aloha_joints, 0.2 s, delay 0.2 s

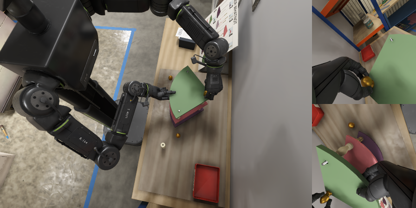R joints 32 28 -74 123 -9 -77 -115, 463 -3 234, 95 31 2, 2 1 -100, 7, tips 13 30 104, 21 49 104, 6 49 105, -9 36 47, -18 35 42. L joints 84 18 -95 61 113 -51 -45, 612 8 265, 0 0 -100, -23 97 0, 21, tips 13 -24 104, 20 -57 106, 5 -58 105, -8 -34 55, -18 -33 50. Torso joints 927. Base. Camera 491 -308 941, -14 32 -94, 98 17 -8
[1.460, 0.322, -1.664, 1.066, 1.979, -0.896, -0.779, 0.26, 0.013, -0.024, 0.104, 0.020, -0.057, 0.106, 0.005, -0.058, 0.105, -0.008, -0.034, 0.055, -0.018, -0.033, 0.050, 0.558, 0.488, -1.297, 2.147, -0.165, -1.338, -2.013, 0.08, 0.013, 0.030, 0.104, 0.021, 0.049, 0.104, 0.006, 0.049, 0.105, -0.009, 0.036, 0.047, -0.018, 0.035, 0.042, 0.927, 0.000, 0.000, 0.000]

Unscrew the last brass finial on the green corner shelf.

[1.627, 0.358, -1.943, 1.315, 1.680, -0.603, 0.045, 0.06, 0.014, -0.032, 0.103, 0.020, -0.050, 0.104, 0.005, -0.054, 0.104, -0.008, -0.034, 0.051, -0.017, -0.033, 0.047, 0.558, 0.488, -1.296, 2.147, -0.164, -1.339, -2.014, 0.00, 0.015, 0.049, 0.097, 0.018, 0.040, 0.101, 0.005, 0.039, 0.100, -0.009, 0.036, 0.046, -0.018, 0.035, 0.042, 0.927, 0.000, 0.000, 0.000]
